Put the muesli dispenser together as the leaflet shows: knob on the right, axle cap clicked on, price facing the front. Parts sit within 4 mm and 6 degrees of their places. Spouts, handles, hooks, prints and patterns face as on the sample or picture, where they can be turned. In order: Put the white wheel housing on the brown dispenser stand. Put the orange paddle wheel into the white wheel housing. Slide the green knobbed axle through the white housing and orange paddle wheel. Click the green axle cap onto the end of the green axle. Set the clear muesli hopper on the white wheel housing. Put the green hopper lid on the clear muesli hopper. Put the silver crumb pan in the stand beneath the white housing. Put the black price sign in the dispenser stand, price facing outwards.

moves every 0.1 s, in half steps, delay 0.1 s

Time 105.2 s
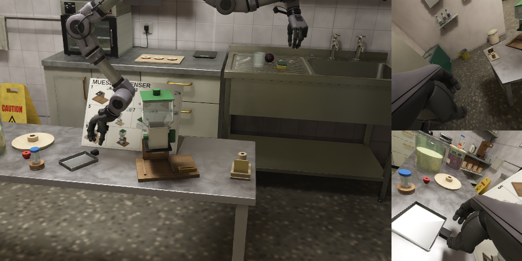C523 R399670623486598484424500566038t515520624i523574625m505573625r489540566l473538560e391554631 L615583718499600498480502598039t515480624i523426625m505426625r489460566l473462560e535541738

R495542497
R495540497
R493534495
R496524495
R499512498
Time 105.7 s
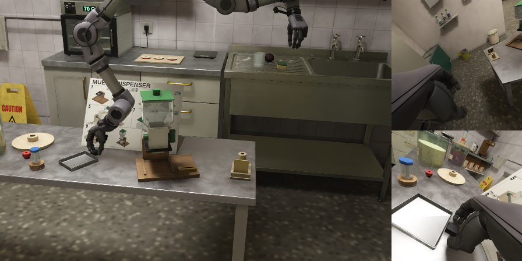C523 R398681622486598484424500565038t515520624i523574625m505573625r489540566l473538560e397561631 L615583718499600498480502598039t515480624i523426625m505426625r489460566l473462560e535541738

R499504498
hold
R500500500t500502500i500498500m500498500
Rt500505500i500495500m500495500
Rt500505500m500495500
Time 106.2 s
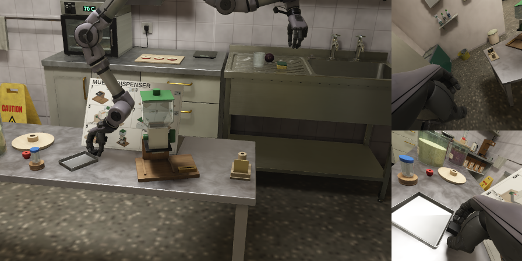C523 R398682621486598484424500565036t515521624i523572625m505572625r489540566l473538560e398562631 L615583718499600498480502598039t515480624i523426625m505426625r489460566l473462560e535541738

Rt500505500i500495500m500495500
Rt500504500i500495500m500495500
Rt500504500i500495500m500495500
Rt500504500i499495500m500495500
Rt500504500i499495500m500495500
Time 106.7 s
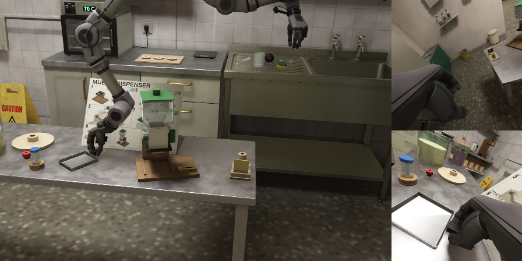C523 R398682622486598484424500565022t515528624i522565625m505565625r489540566l473538560e398562631 L615583718499600498480502598039t515480624i523426625m505426625r489460566l473462560e535541738

Rt500504500i499494500m500495500
Rt500501500i500499500m500499500
Rt501515495i499493497m500494497r500500499l500500499
Rt503529488i499487494m500488493r500500497l500500497
Rt505537482i499482492m500483491
Rt505535483r500500497l500500498
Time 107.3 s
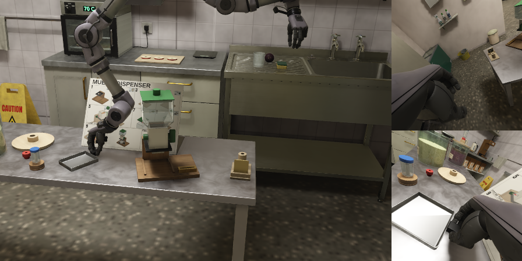C523 R398682622486598484424500565014t515531624i522561625m505561625r489540565l473538558e398562631 L615583718499600498480502598039t515480624i523426625m505426625r489460566l473462560e535541738

Ri498481492m500482491r500500497l500500498
Rl500500498
Rr500500497l500500498
R500496500
R500480500r500501497l500501498
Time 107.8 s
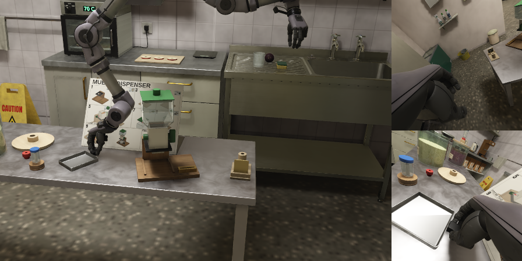C523 R398682622486598484424500565013t515532624i522561625m505560625r489540560l473538555e398562631 L615583718499600498480502598039t515480624i523426625m505426625r489460566l473462560e535541738

R500462497500502500500
R497456484498514501500
R499458470495526504500r500501498l500501498
R502466452495532504500
R504478442495534504500
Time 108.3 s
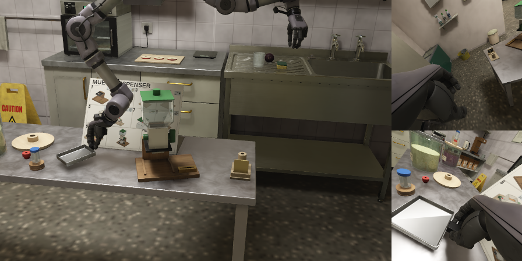C523 R398673618484597484431500572013t515532624i522561625m505560625r488542557l473539552e393556625 L615583718499600498480502598039t515480624i523426625m505426625r489460566l473462560e535541738

R505484434495536504500
R509488433495536504500
R511490431495536504500
R512492430496536501500
R515496433496536501500
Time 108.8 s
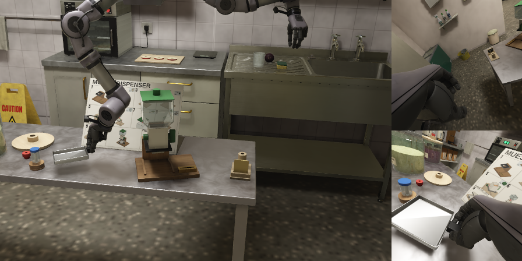C523 R400669601476596487458502591013t515532624i522561625m505560625r488542556l472540551e395550601 L615583718499600498480502598039t515480624i523426625m505426625r489460566l473462560e535541738

R518496434496538501500
R522498435496536501500
R523498437497536503500
R529498437497536500500
R532498438497536500500
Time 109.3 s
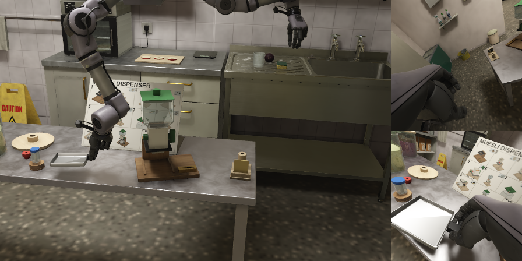C523 R406668582471595493495506600013t515532624i522561625m505560625r488542556l472540551e404546583 L615583718499600498480502598039t515480624i523426625m505426625r489460566l473462560e535541738

R533498439497536500500
R538500443499536498500
R541500443499536498500
R545498445499536498500
R548498448499536498500
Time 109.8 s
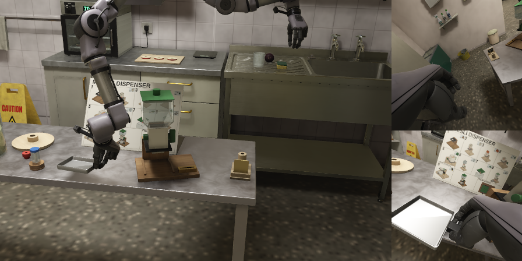C523 R416668566472596501529508595013t515532624i522561625m505560625r488542556l472540551e416547574 L615583718499600498480502598039t515480624i523426625m505426625r489460566l473462560e535541738

R550498448499536498500
R553498451499536498500
R557498456500536497500
R562496456500536497500
R568496460500536497500
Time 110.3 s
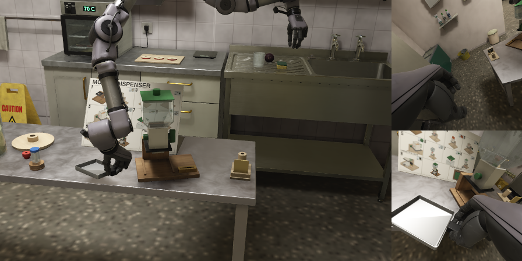C523 R430667555475596509557507582013t515532624i522561625m505560625r488542556l472540551e428552571 L615583718499600498480502598039t515480624i523426625m505426625r489460566l473462560e535541738

R570496463502536499500
R573496469503536497500
R579494474503536497500
R583494478503536497500
R587494486503534497500
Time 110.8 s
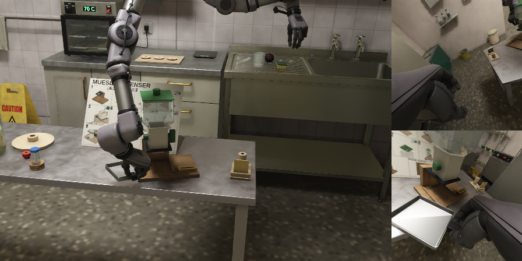C523 R452666545483597519584504554013t515532624i522561625m505560625r488542556l472540551e441556569 L615583718499600498480502598039t515480624i523426625m505426625r489460566l473462560e535541738

R587496496505536496500
R577500512505534496500
R566506526505530496500
R542512535503522497500
R518516534502514499500
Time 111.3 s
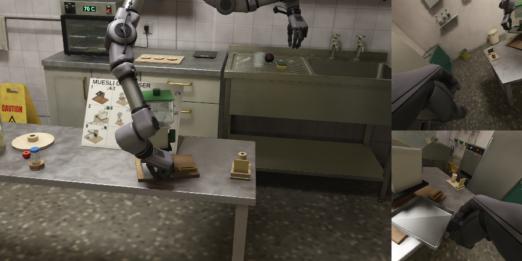C523 R473666548493596526596500527013t515532624i522561625m505560625r488542556l472540551e440555568 L615583718499600498480502598039t515480624i523426625m505426625r489460566l473462560e535541738

R502512522
hold
R502498499502500499500
hold
hold
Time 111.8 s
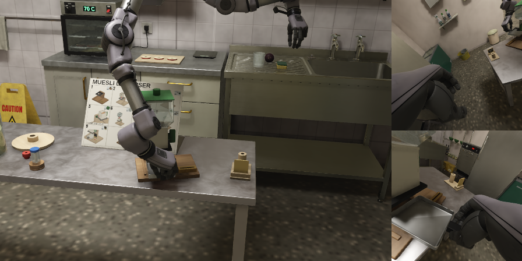C523 R475668552494596527597499523013t515532624i522561625m505560625r488542556l472540551e437555570 L615583718499600498480502598039t515480624i523426625m505426625r489460566l473462560e535541738

R497512513503498500500
R496522524506498501500
R497526531506498501500
R496522527504498499500
R493518524
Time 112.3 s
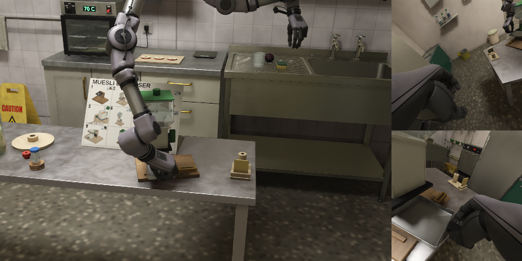C523 R474673557494595530597498524013t515532624i522561625m505560625r488542556l472540551e440559573 L615583718499600498480502598039t515480624i523426625m505426625r489460566l473462560e535541738

R496512524
R495510525
R494508528
R494504528
R493502529
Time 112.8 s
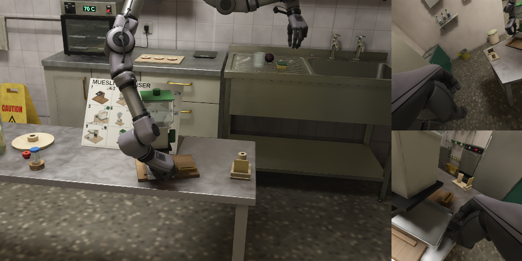C523 R473676563494595531597498524013t515532624i522561625m505560625r488542556l472540551e437562576 L615583718499600498480502598039t515480624i523426625m505426625r489460566l473462560e535541738

R493502529
R496502529
R496502524
R497504518
R498502510
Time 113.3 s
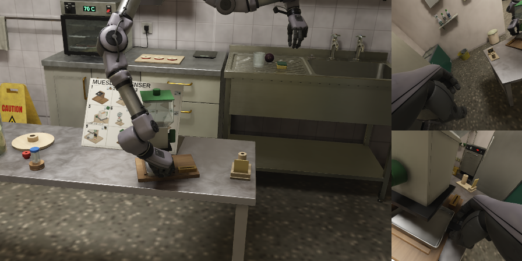C523 R471677571494595531597498524013t515532624i522561625m505560625r488542556l472540551e431561577 L615583718499600498480502598039t515480624i523426625m505426625r489460566l473462560e535541738

hold
hold
hold
R500502500t502518494i499490497m500491497
Rt500501500i500499500m500499500
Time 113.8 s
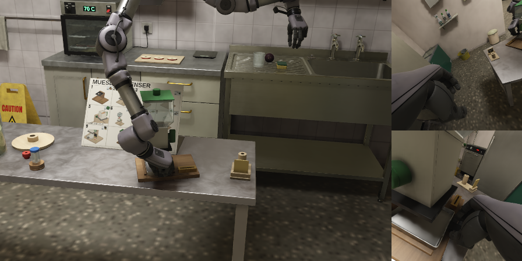C523 R471677572494595531597498524013t515532624i522561625m505560625r488542556l472540551e430561578 L615583718499600498480502598039t515480624i523426625m505426625r489460566l473462560e535541738

Rt500499500i500501500m500501500
hold
Rt500500499i500501499m500501499
Ri500501500
Rt500496500i500505500m500505500r500500501
Rt500492500i501508500m500509500r500499505l500499504
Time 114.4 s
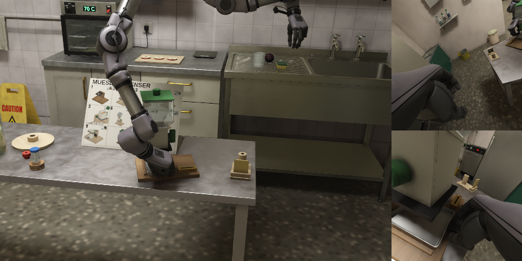C523 R471677572494595531597498524019t515529624i522564625m505563625r488542556l472540551e431561578 L615583718499600498480502598039t515480624i523426625m505426625r489460566l473462560e535541738

Rt500491501i501508500m500509501r500497506
Rt500495500r500498506l500499505
Rt500498500r500499505l500499504
Rr500500504l500499504
R500490497
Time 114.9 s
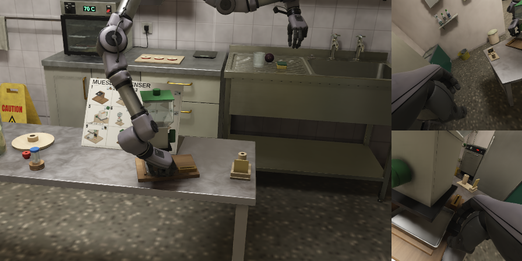C523 R471677572494595531597498524036t515521624i523572625m505572626r489540564l473538558e431561578 L615583718499600498480502598039t515480624i523426625m505426625r489460566l473462560e535541738

R502476493
R503460485499500498500
R503446482499498498500
R513446487496490495500t500503500i500497500m500496499
R528456493492480491500t500504501i500496500m500494500
